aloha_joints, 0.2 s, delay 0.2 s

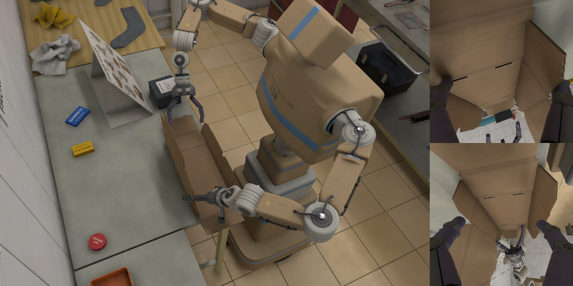R joints 106 56 -112 115 -40 13 -10, 407 -180 113, 17 61 -78, -96 28 1, 109, tips 0 -63 146, 0 62 147. L joints 79 41 -89 96 -47 3 -48, 456 118 37, 19 -61 -77, 95 -8 29, 126, tips 0 77 144, 0 -81 142. Torso joints 481. Base. Camera 728 680 1189, -28 -53 -80, -91 42 5
[1.376, 0.708, -1.554, 1.676, -0.813, 0.055, -0.832, 1.00, 0.000, 0.077, 0.144, 0.000, -0.081, 0.142, 1.856, 0.969, -1.951, 2.000, -0.690, 0.231, -0.173, 0.86, 0.000, -0.063, 0.146, 0.000, 0.062, 0.147, 0.481, 0.000, 0.000, 0.000]

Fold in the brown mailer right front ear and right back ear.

[1.365, 0.710, -1.557, 1.680, -0.800, 0.043, -0.840, 1.00, 0.000, 0.074, 0.146, 0.000, -0.075, 0.145, 1.821, 0.935, -2.016, 1.724, -0.706, 0.530, -0.549, 0.87, 0.000, -0.063, 0.146, 0.000, 0.063, 0.147, 0.481, 0.000, 0.000, 0.000]
